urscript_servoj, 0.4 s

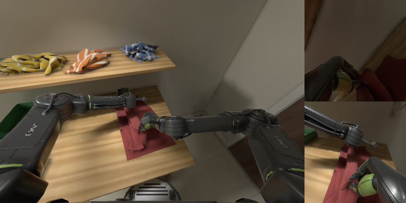R joints 68 32 -90 129 -152 64 -73, 372 55 137, -8 53 -84, 99 16 1, 0, tips 14 35 125, 22 49 125, 4 50 127, -12 47 122, -27 49 109. L joints 80 25 -110 80 16 -77 93, 651 206 83, 33 41 -85, -89 -18 -43, 0, tips 14 -39 125, 21 -54 126, 4 -54 126, -12 -47 122, -28 -49 109. Torso joints 394. Base. Head 0 46. Camera 104 0 604, 69 0 -72, 0 -100 0
servoj([1.1859, 0.5655, -1.5709, 2.2539, -2.6563, 1.1206, -1.2807]) # right
rq_move(255) # right
set_thumb([0.014, 0.035, 0.125]) # right
set_index([0.022, 0.049, 0.125]) # right
set_middle([0.004, 0.050, 0.127]) # right
set_ring([-0.012, 0.047, 0.122]) # right
set_little([-0.027, 0.049, 0.109]) # right
servoj([1.4044, 0.4347, -1.9243, 1.4029, 0.2865, -1.3387, 1.6150]) # left
rq_move(254) # left
set_thumb([0.014, -0.039, 0.125]) # left
set_index([0.021, -0.054, 0.126]) # left
set_middle([0.004, -0.054, 0.126]) # left
set_ring([-0.012, -0.047, 0.122]) # left
set_little([-0.028, -0.049, 0.109]) # left
set_torso([0.394])
set_base([0.000, 0.000, 0.0000])
set_head([-0.0011, 0.8001])

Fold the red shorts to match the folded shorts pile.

servoj([1.0738, 0.7149, -1.5736, 2.2418, -2.7734, 0.9356, -1.2632]) # right
set_thumb([0.020, 0.074, 0.105]) # right
set_index([0.019, 0.028, 0.114]) # right
set_middle([0.005, 0.037, 0.120]) # right
set_ring([-0.012, 0.048, 0.122]) # right
set_little([-0.027, 0.050, 0.109]) # right
servoj([1.3699, 0.3020, -1.9094, 1.2356, 0.3531, -1.3898, 1.5499]) # left
rq_move(255) # left
set_thumb([0.020, -0.077, 0.104]) # left
set_index([0.019, -0.032, 0.116]) # left
set_middle([0.005, -0.042, 0.120]) # left
set_ring([-0.012, -0.048, 0.122]) # left
set_little([-0.027, -0.050, 0.109]) # left
set_base([0.000, 0.000, 0.0001])
